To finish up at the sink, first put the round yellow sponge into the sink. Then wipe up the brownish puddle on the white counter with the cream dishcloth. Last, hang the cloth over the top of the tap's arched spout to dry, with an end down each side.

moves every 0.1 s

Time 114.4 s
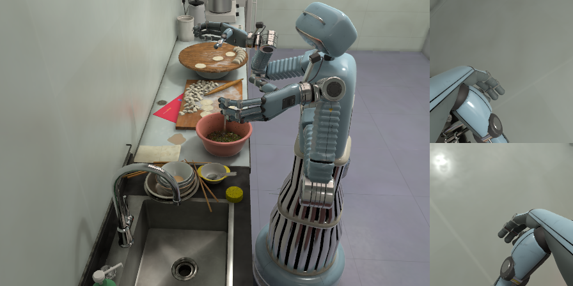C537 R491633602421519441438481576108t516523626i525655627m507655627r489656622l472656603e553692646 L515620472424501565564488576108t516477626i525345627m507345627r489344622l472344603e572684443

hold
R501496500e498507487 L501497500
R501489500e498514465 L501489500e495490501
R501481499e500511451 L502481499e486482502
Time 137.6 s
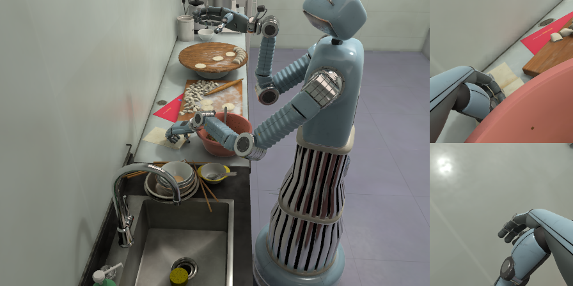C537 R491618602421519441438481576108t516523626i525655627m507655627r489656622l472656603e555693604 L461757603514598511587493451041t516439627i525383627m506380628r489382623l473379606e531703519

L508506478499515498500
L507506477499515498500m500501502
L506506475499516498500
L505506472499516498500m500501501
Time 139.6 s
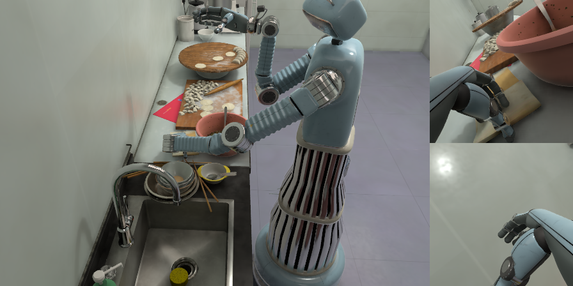C537 R491618602421519441438481576108t516523626i525655627m507655627r489656622l472656603e555693604 L465758581516599505506504400039t516439627i525383627m506384627r489382623l473379606e519689514

L502506499502500499500m500496502
Lm500496502
Lm500496502r500501500
hold
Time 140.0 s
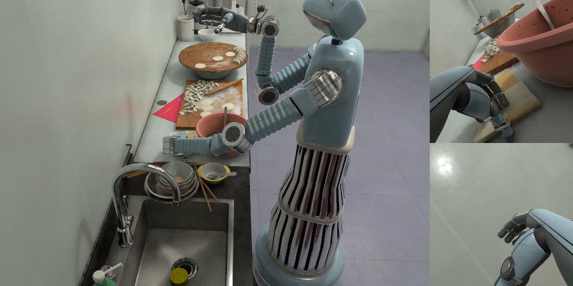C537 R491618602421519441438481576108t516523626i525655627m507655627r489656622l472656603e555693604 L465758581516598507506506400039t516439627i525383627m507383627r489382623l473379606e519690515

Lt500495499i500505500m500503501r500505500l500505500
Lm500505500
Lt500495499i500505500r500505500l500505500
Lt499496502i500505500m500505501r500505500l500505500
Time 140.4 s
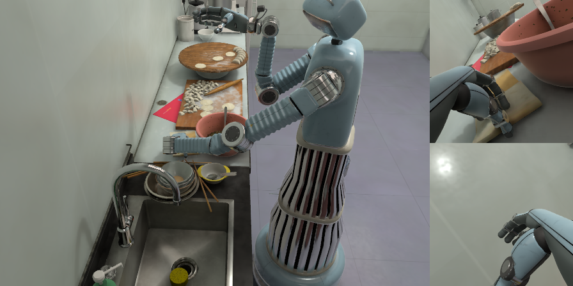C537 R491618603421519441438481576108t516523626i525655627m507655627r489656622l472656603e555693604 L466759582516598507506506400029t517433626i525388627m507387626r489387622l473384606e519690515

Lt500495500i500505500m500504501r500505500l500505500
Lt500494499i500505500m500504501r500505500l500505500
Li500505500m500504501r500505500l500505500
Li500505500m500504501r500505500l500505500
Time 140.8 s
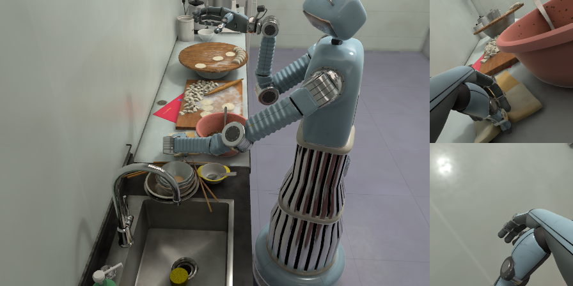C537 R491618603421519441438481576108t516523626i525655627m507655627r489656622l472656603e555693604 L466759582516598507506506400017t516427626i525394627m507392626r489393622l473391606e519690515

Li500505500m500504501r500505500l500505500
Li500505500m500504501r500505500l500505500
Li500505500m500504501r500505500l500505500
Lt500496499i500505500m500504501r500505500l500505500
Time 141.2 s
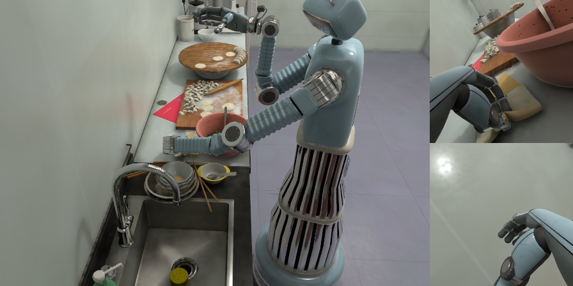C537 R491618602421519441438481576108t516523626i525655627m507655627r489656622l472656603e555693604 L466758581516598507506506400010t517425626i525400627m507398626r489399622l472398606e519690515

Lt500496500i500505500m500504501r500505500l500505500
Li500505500m500504501r500505500l500505500
Lt500497500i500505500m500504501r500505500l500505500
Lt500499500i500505500m500504502r500505500l500505500
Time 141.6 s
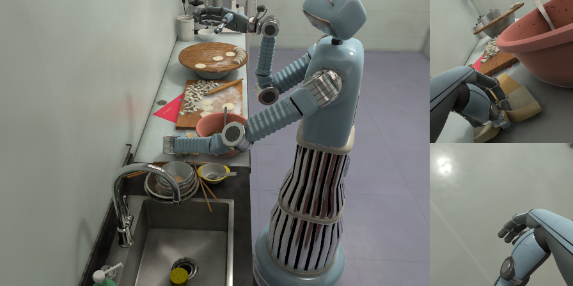C537 R491618602421519441438481576108t516523626i525655627m507655627r489656622l472656603e555693604 L466758582516598507506506400001t516422627i525405628m507403626r489405622l472404606e519690515

Lt500502500i500506500m500503502r500504500l500504500
Lt500498500m500504502r500504500
Lm500504501
Lt500506501m500504501
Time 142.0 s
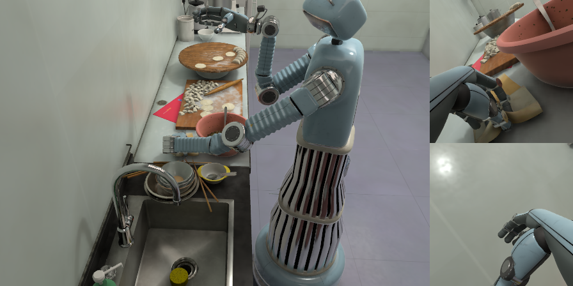C537 R491618602421519441438481576108t516523626i525655627m507655627r489656622l472656603e555693604 L466758582516598507506506400000t516424627i526408628m507407626r489409622l472407606e519689515

Lt500491497i498505498m500501500
Lt501484495i497508497m500502500
Lt502476491i497510496m499505499
hold
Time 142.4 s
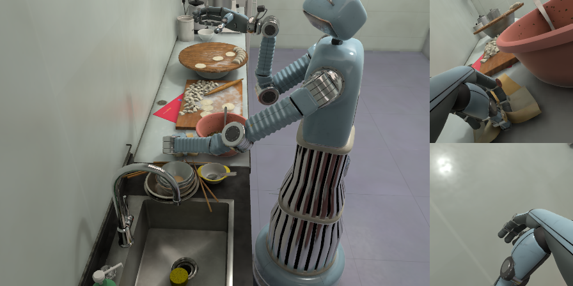C537 R491618602421519441438481576108t516523626i525655627m507655627r489656622l472656603e555693604 L466758581516598507506506400000t515422626i526409627m506407626r489410622l472407606e519689515

hold
hold
L500500498500497500500
L499493498500493500500
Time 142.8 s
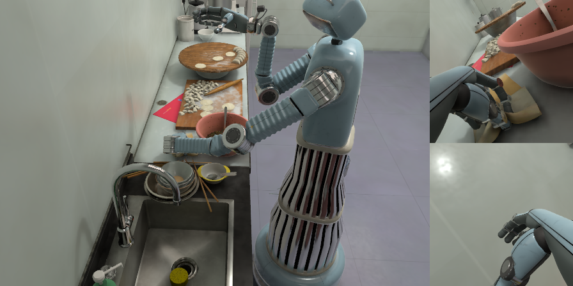C537 R491618603421519441438481576108t516523626i525655627m507655627r489656622l472656603e555693604 L465758581516598507509505401000t515421626i526410627m506406626r489410622l472407606e520690513

L498483500500489500500m500507499
L497476501501487500500e507499465
L496473501501486501500e505495467
L495473501501485501500
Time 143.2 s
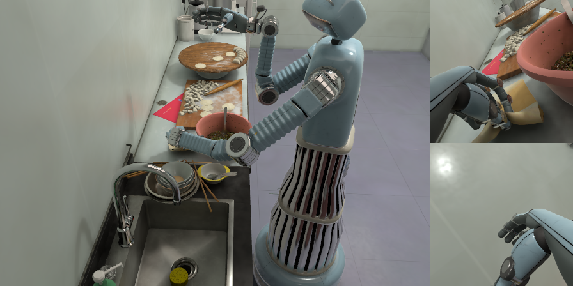C537 R490618602421519441438481576108t516523626i525655627m507655627r489656622l472656603e555693604 L463748582513599510529506404000t515421626i526410627m506406627r489410622l472407606e523690499

L494471500502484501500
L493469499502483501500
L492469498501483501500
L491468499501483500500
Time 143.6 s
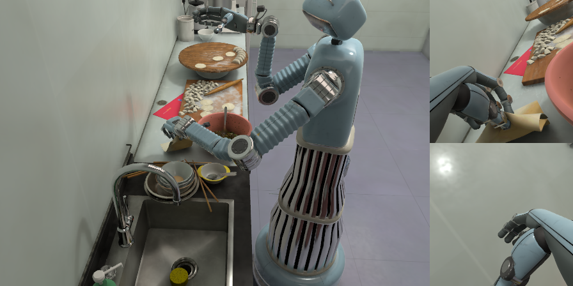C537 R491618602421519441438481576108t516523626i525655627m507655627r489656622l472656603e555693604 L460734581508599514552508415000t515421626i526410627m506406627r489410622l472407606e523685488

L491468499502483500500
L491468499502483501500
L492469498501482501500
L491469498501482501500
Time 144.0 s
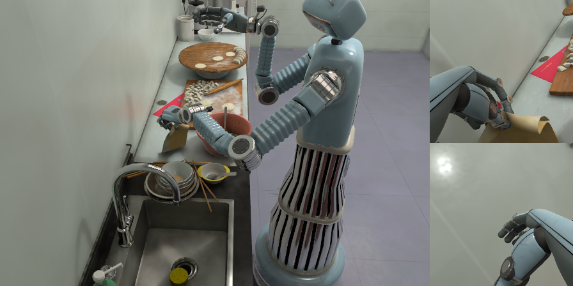C537 R491618602421519441438481576108t516523626i525655627m507655627r489656622l472656603e555693604 L456720581503598518572511431000t515421626i526410627m506406627r489410622l472407606e523683484

L491471498501483501500
L492473498501485501500
L493476499501487501500
L494481500501489500500
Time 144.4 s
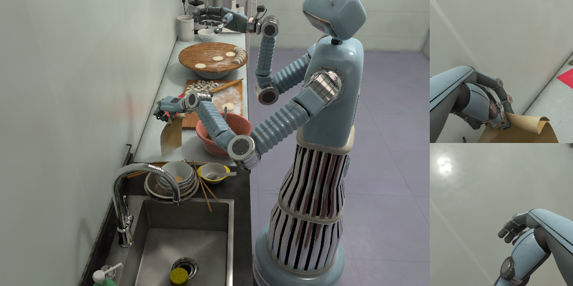C537 R491618602421519441438481576108t516523626i525655627m507655627r489656622l472656603e555693604 L452709580497598520585513449000t515420626i526410627m506406627r489410622l472407606e523684487

L496487500500492500500
L498491500500495500500
hold
hold
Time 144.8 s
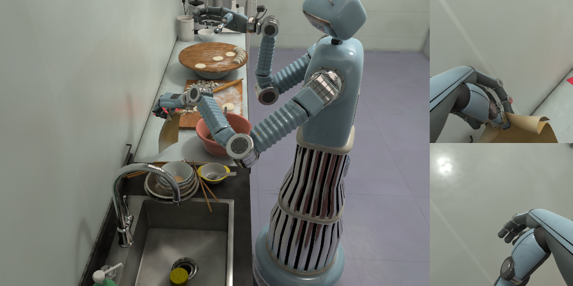C537 R491618602421519441438481576108t516523626i525655627m507655627r489656622l472656603e555693604 L451706580496598520588513455000t515420626i526410627m506406627r489410622l472407606e522684489

hold
hold
hold
hold
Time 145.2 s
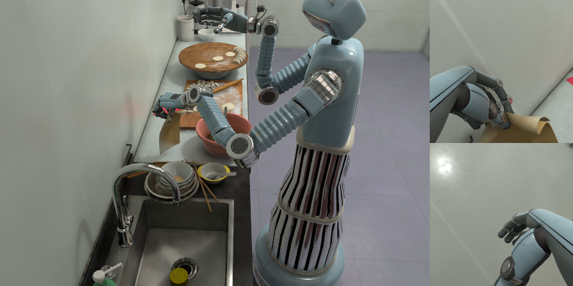C537 R490618602421519441438481576108t516523626i525655627m507655627r489656622l472656603e555693604 L451706580496598520588513454000t515420626i526410627m506406627r489410622l472407606e522684489

hold
hold
hold
hold
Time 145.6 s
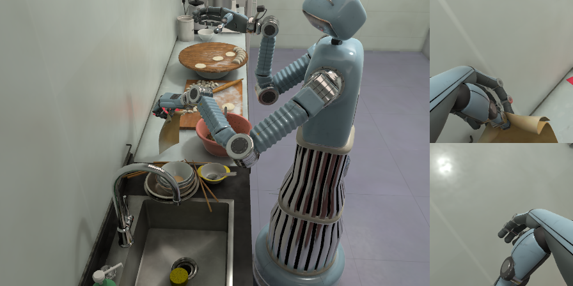C537 R490618602421519441438481576108t516523626i525655627m507655627r489656622l472656603e555693604 L451706580496598520588513454000t515420626i526410627m506406627r489410622l472407606e522684489

L500499500
hold
hold
hold
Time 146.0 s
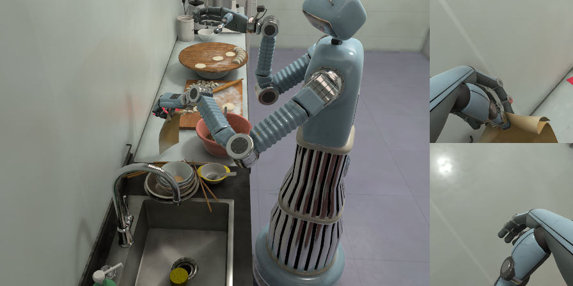C537 R490618602421519441438481576108t516523626i525655627m507655627r489656622l472656603e555693604 L451706580496598520588513454000t515420626i526410627m506406627r489410622l472407606e522684489

hold
hold
hold
hold
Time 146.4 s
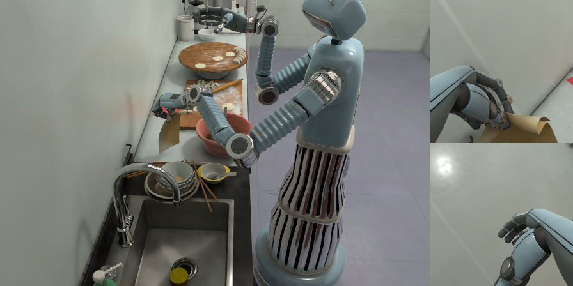C537 R490618602421519441438481576108t516523626i525655627m507655627r489656622l472656603e555693604 L451706580496598520588513454000t515420626i526410627m506406627r489410622l472407606e522684489

hold
hold
hold
hold
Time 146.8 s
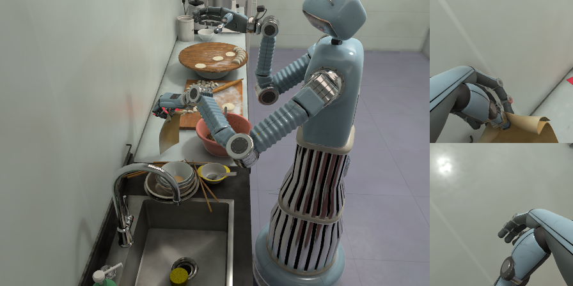C537 R490618602421519441438481576108t516523626i525655627m507655627r489656622l472656603e555693604 L451706580496598520588513454000t515420626i526410627m506406627r489410622l472407606e522684489

hold
hold
L500491494500497501500
L499480488500493502500
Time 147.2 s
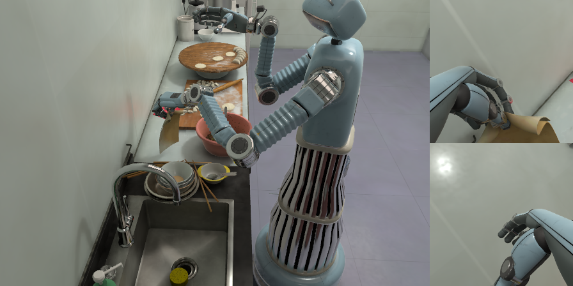C537 R490618603421519441438481576108t516523626i525655627m507655627r489656622l472656603e555693604 L450703578494598520589514457000t515420626i526410627m506406627r489410622l472407606e522684489

L498469481499489502500
L497461476499486502500
L496457471500484502500
L497457468500483503500
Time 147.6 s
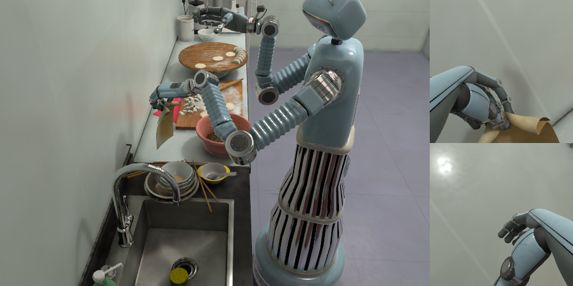C537 R490618602421519441438481576108t516523626i525655627m507655627r489656622l472656603e555693604 L448687567487598518596517478000t515420626i526410627m506406627r489410622l472407606e520679487

L499460464499482503500e494481492
L500463460499482502500
L500467457499483502500
L501470455499483503500
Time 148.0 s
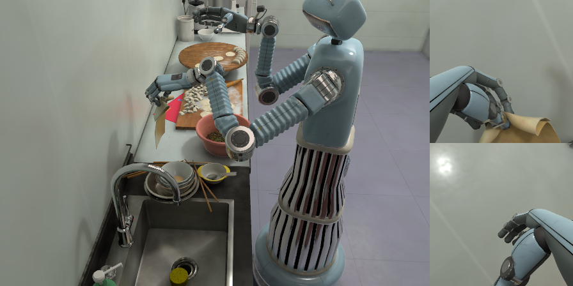C537 R490618602421519441438481576108t516523626i525655627m507655627r489656622l472656603e555693604 L448671549479597513598521503000t514420626i526410627m506406627r489410622l472407606e519672482

L503473453499483503500
L503476451499483502500
L503477451499483502500
L503476451499483503500e505483485
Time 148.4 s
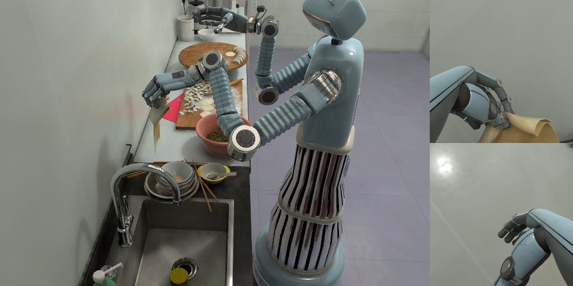C537 R490618602421519441438481576108t516523626i525655627m507655627r489656622l472656603e555693604 L448661528472596506593525527000t514420626i526410627m506405628r489410622l472407606e521667476

L503476451499483503500e506482484
L503477451499483502500
L503478451499483502500
L502479451499482502500
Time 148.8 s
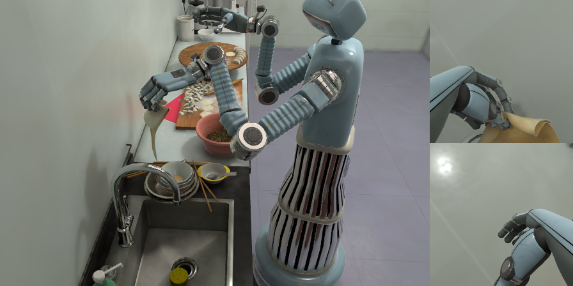C537 R491618602421519441438481576108t516523626i525655627m507655627r489656622l472656603e555693604 L449651506468595498582529550000t514420626i526410627m506405628r489410622l472407606e524660469

L501482451499481502500
L501485450499481501500
L500489451499481501500e505486492
L500491452500481501500e504488494
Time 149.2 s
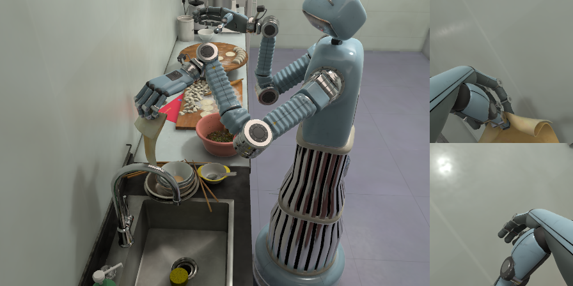C537 R491618602421519441438481576108t516523626i525655627m507655627r489656622l472656603e555693604 L449645484468594489564530570000t514420626i526410627m506405628r489410622l472407606e526654465

L499494453500480500500e503489495
L498497454500480499500e502487496
L497499455500481500500e502485496
L497499455500481500500e502487497
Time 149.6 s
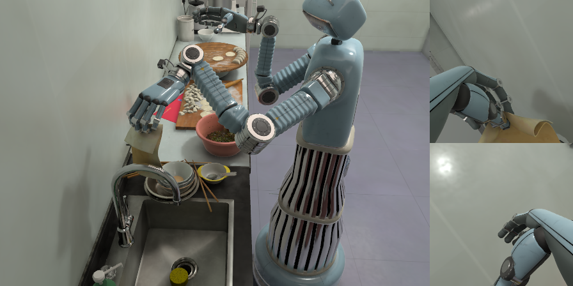C537 R490618602421519441438481576108t516523626i525655627m507655627r489656622l472656603e555693604 L448644463473594481541529586000t514420626i526410627m506405628r489410622l472407606e527649463

L498502458500483499500e498491501
L498507463501485499500
L498519473503490499500
L499528483505495499500
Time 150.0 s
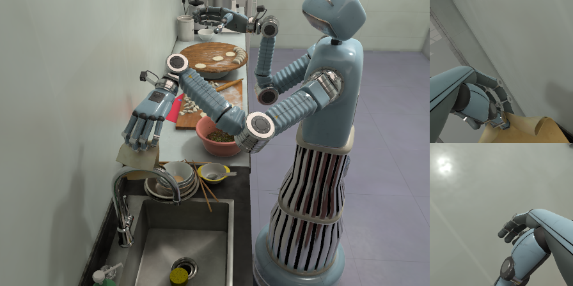C537 R490618602421519441438481576108t516523626i525655627m507655627r489656622l472656603e555693604 L447649449479596480525525594000t514420626i526410627m506405628r489410622l472407606e527648463

L500531489506497499500
L499529493506498499500
L499525496505499498500
L500523497505499498500
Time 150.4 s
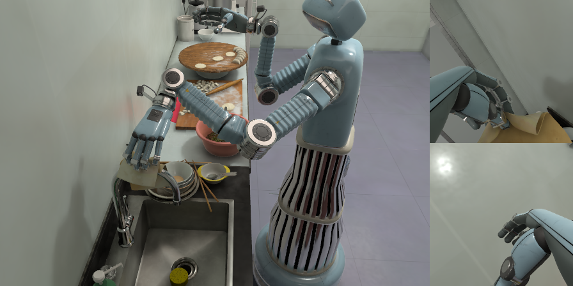C537 R490618602421519441438481576108t516523626i525655627m507655627r489656622l472656603e555693604 L447661446482598488523516596000t514420626i526410627m506405628r489410622l472407606e528653462

L501522497504499499500
L501520498504499499500
L500517500
L500515502501500500500e502504499
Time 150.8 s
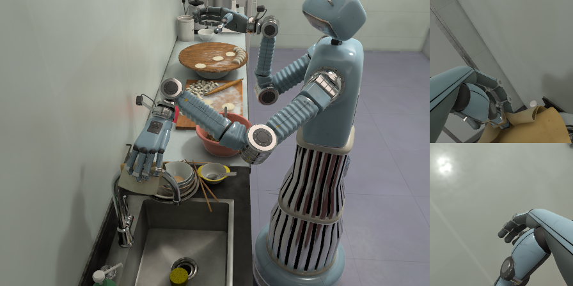C537 R490618602421519441438481576108t516523626i525655627m507655627r489656622l472656603e555693604 L447670446483598493522511597000t514420626i526410627m506405628r489410622l472407606e529657462

L501512503
L501510503
hold
L500501501
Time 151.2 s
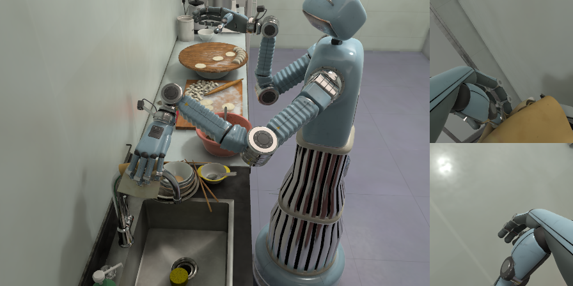C537 R490618602421519441438481576108t516523626i525655627m507655627r489656622l472656603e555693604 L447674447483598493522511597000t514420626i526410627m506405628r489410622l472407606e530659462

hold
hold
hold
hold
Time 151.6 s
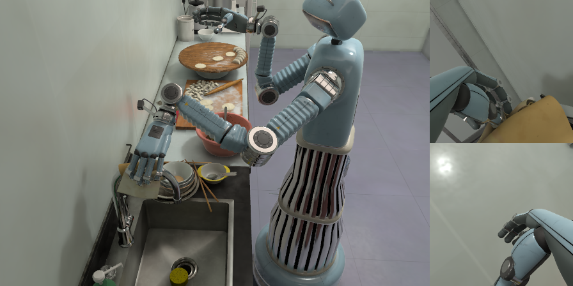C537 R490618602421519441438481576108t516523626i525655627m507655627r489656622l472656603e555693604 L447674447483598493522511597000t514420626i526410627m506405628r489410622l472407606e530659462

hold
hold
hold
L501490500
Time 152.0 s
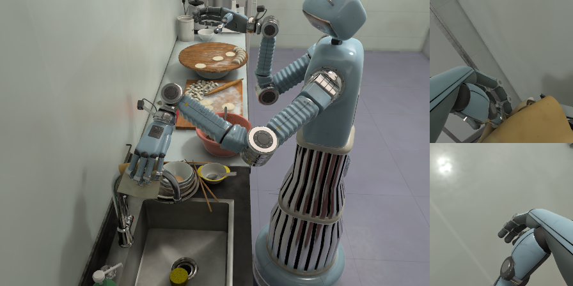C537 R490618602421519441438481576108t516523626i525655627m507655627r489656622l472656603e555693604 L447673447483598493522511597000t514420626i526410627m506405628r489410622l472407606e530658462

L501480499
L504471502
L506468505
L506471506
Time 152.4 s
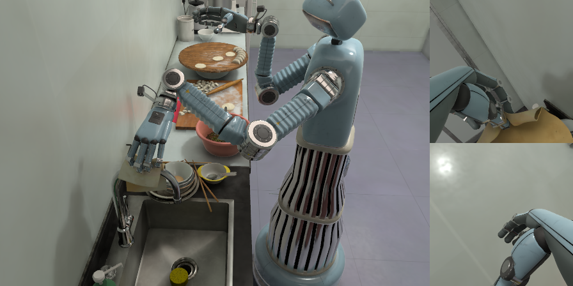C537 R490618602421519441438481576108t516523626i525655627m507655627r489656622l472656603e555693604 L448661448482598493522511597000t514420626i526410627m506405628r489410622l472407606e529653462

L505480504e499486499
L503497500
L502512496
L500520495
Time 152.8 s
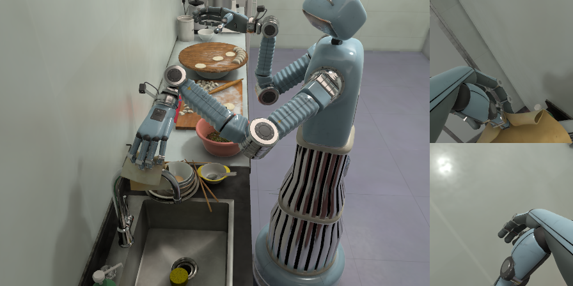C537 R491618602421519441438481576108t516523626i525655627m507655627r489656622l472656603e555693604 L450662447483598493522511597000t514420626i526410627m506405628r489410622l472407606e529651461

L500520496501499500500
L501518497
L501516498500500500500
L500514500
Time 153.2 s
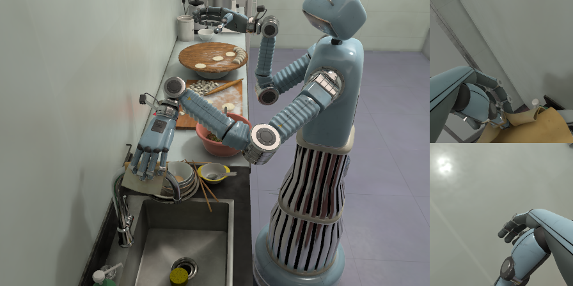C537 R491618602421519441438481576108t516523626i525655627m507655627r489656622l472656603e555693604 L449669446483598494522510597000t514420626i526410627m506405628r489410622l472407606e531655460

L500513502
L501511503
L501509503
hold
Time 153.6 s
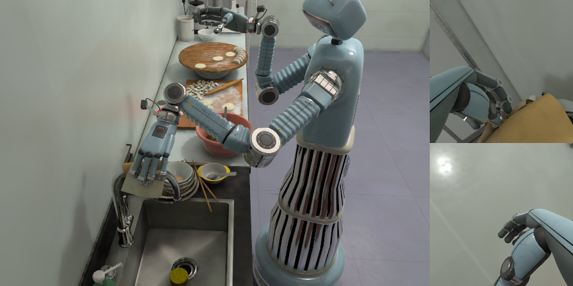C537 R491618602421519441438481576108t516523626i525655627m507655627r489656622l472656603e555693604 L449674447483598494522510597000t514420626i526410627m506405628r489410622l472407606e532658460

L500502500
L500500500
hold
hold
